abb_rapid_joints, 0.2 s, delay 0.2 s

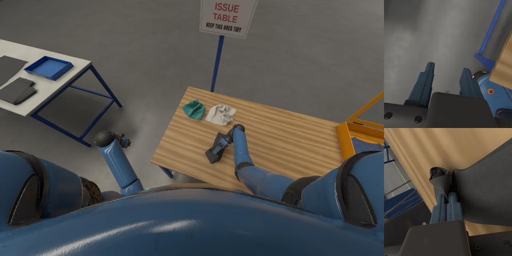R joints 11 15 59 33 -110 -46, 397 -162 37, -44 60 -67, 39 -54 -75, 5. L joints 32 -7 124 2 -96 -42, 400 403 192, 32 15 -93, -15 -97 -21, 42. Torso joints 789. Base. Head 0 60. Camera 97 0 898, 50 0 -87, 0 -100 0
T_ROB_R: MoveAbsJ [11.1,14.9,58.5,32.6,-109.5,-45.9], vmax, fine, tool0;
T_ROB_R: g_MoveTo 4.9;
T_ROB_L: MoveAbsJ [31.7,-7.1,124.3,2.3,-96.3,-41.7], vmax, fine, tool0;
T_ROB_L: g_MoveTo 42.1;
Set_torso [788.6];
Set_base [0.0,0.0,0.0];
Set_head [0.1,60.1];

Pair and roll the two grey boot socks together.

T_ROB_R: MoveAbsJ [11.3,15.9,56.5,31.2,-108.4,-48.1], vmax, fine, tool0;
T_ROB_R: g_MoveTo 0.0;
Set_base [0.0,0.1,0.0];
Set_head [0.2,60.0];
